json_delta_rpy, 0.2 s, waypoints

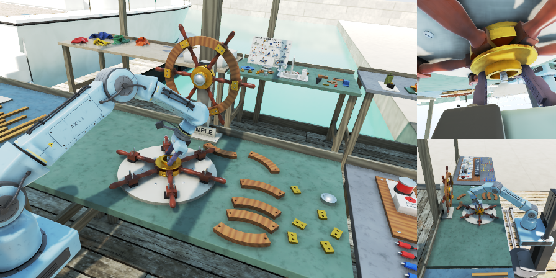R 584 -186 66, -31 43 -85, -82 -58 0, 54. Base. Camera -250 -608 651, 84 26 -48, 34 -94 8

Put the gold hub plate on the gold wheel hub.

{"arm": {"position": {"x": 0.1, "y": 0.0, "z": -2.9}, "rotation": {"roll": 0.0, "pitch": 0.2, "yaw": 0.0}, "grip": 0.62}, "base": {"forward": 0.0, "left": 0.1, "turn_left": 0.0}}
